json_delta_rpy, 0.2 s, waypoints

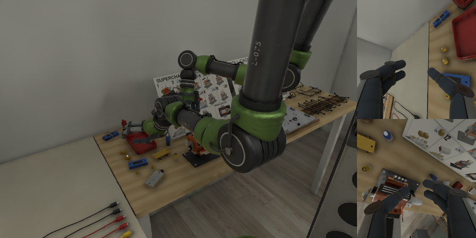R 466 -119 929, -4 -24 -97, 24 -94 22, 26, tips 0 -22 145, 12 20 146, -12 21 146. L 576 136 922, 81 36 -46, -20 -57 -80, 42, tips 0 30 145, 12 -29 146, -12 -29 147. Base. Camera -36 601 1421, 55 -68 -50, -79 -61 -3

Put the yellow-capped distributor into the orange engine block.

{"right": {"position": {"x": 19.3, "y": 69.8, "z": -39.6}, "rotation": {"roll": 5.9, "pitch": 3.5, "yaw": 5.7}, "grip": 0.20, "thumb": {"thumb_x": 0.0, "thumb_y": -0.5, "thumb_z": -0.2}, "index": {"index_x": 0.0, "index_y": 0.1, "index_z": 0.1}, "middle": {"middle_x": 0.0, "middle_y": -0.2, "middle_z": 0.5}}, "left": {"position": {"x": -0.4, "y": 35.2, "z": -29.4}, "rotation": {"roll": -13.4, "pitch": 5.7, "yaw": 18.9}, "thumb": {"thumb_x": 0.0, "thumb_y": 0.2, "thumb_z": 0.0}, "index": {"index_x": 0.0, "index_y": 0.8, "index_z": -0.1}, "middle": {"middle_x": 0.0, "middle_y": -0.1, "middle_z": -0.1}}, "base": {"forward": 0.2, "left": -0.1, "turn_left": 0.0}}
